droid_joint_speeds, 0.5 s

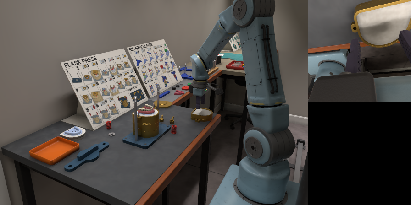R joints 34 14 -2 122 -13 51 -53, 373 -225 70, 0 0 -100, 5 -100 0, 57. Torso joints 423. Camera 4 786 483, 47 -81 -35, -86 -51 0

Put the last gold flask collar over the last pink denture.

[0.04, 0.09, -0.01, 0.02, 0.05, -0.13, -0.03, 0.21, 0.000]
